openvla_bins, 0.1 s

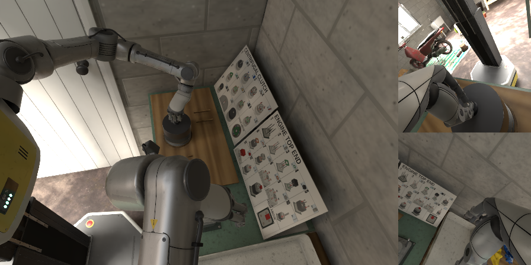R 19 172 539, -2 58 82, 100 -4 6, 104, tips 9 -10 133, 25 112 135, 7 113 135, -11 113 131. L -103 -63 1137, -1 58 81, 48 -71 51, 3, tips 16 -37 134, 17 -65 135, 7 -48 68, -11 -47 60. Base. Camera 1041, 2 -57 -82

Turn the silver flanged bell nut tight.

128 128 128 128 128 128 255 128 128 128 128 128 128 128 128 128 128 128 128 128 128 128 127 143 150 0 128 128 128 128 128 128 128 128 128 128 128 128 128 128 128
